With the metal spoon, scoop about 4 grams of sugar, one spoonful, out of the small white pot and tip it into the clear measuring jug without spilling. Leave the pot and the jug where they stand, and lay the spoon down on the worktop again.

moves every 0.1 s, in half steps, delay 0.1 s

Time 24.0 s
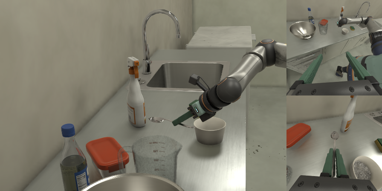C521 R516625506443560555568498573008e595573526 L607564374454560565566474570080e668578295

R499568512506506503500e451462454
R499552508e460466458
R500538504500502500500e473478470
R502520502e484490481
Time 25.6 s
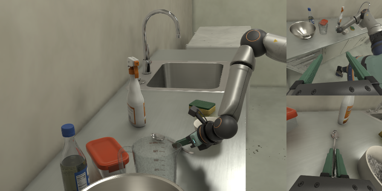C521 R516645509444554563572494569008e580563512 L607564374454560565566474570080e668578295

R500500500e502502504
hold
hold
hold
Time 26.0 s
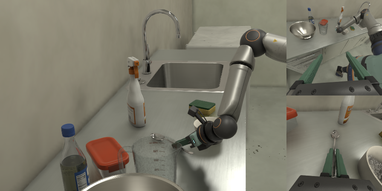C521 R515645509444555563572494569008e580563512 L607564374454560565566474570080e668578295

hold
hold
R500500500500500500516
R500498500500500500532e497492494
Re497490494
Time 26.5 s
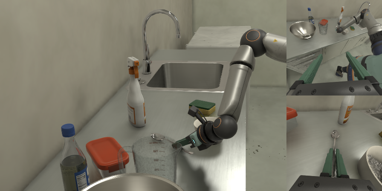C521 R516645509444555563572494569013e580563512 L607564374454560565566474570080e668578295

R500494500500500500530
R502482500
R504466498
R511444489
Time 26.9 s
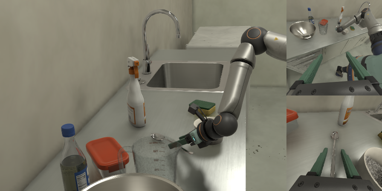C521 R516642509444555563572494569048e581561512 L607564374454560565566474570080e668578295

R518424480
R527418471
R533426467
R529444471
